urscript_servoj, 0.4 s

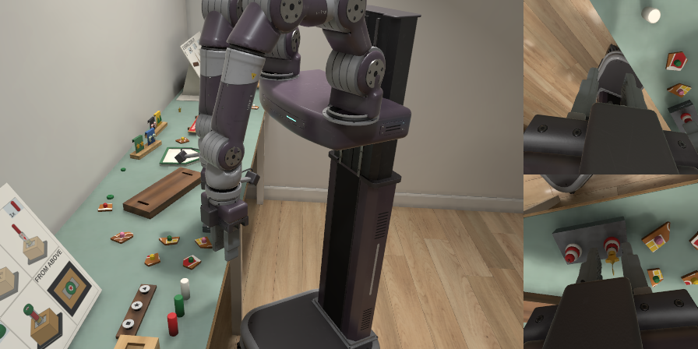R joints -37 51 23 98 1 9 -114, 348 32 71, 0 0 -100, 49 87 0, 29. L joints 15 30 44 88 0 18 1, 413 284 123, 1 0 -100, 28 -96 0, 32. Torso joints 841. Base. Camera 655 983 678, -37 -81 -46, -91 42 1
servoj([-0.6542, 0.8843, 0.3949, 1.7070, 0.0104, 0.1538, -1.9882]) # right
rq_move(176) # right
servoj([0.2609, 0.5255, 0.7607, 1.5300, -0.0033, 0.3160, 0.0252]) # left
rq_move(167) # left
set_torso([0.841])
set_base([0.000, 0.000, 0.0000])

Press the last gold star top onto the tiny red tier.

servoj([-0.6556, 0.7871, 0.3830, 1.7701, 0.0083, 0.1999, -1.9802]) # right
servoj([0.2608, 0.5254, 0.7617, 1.5307, -0.0033, 0.3145, 0.0253]) # left
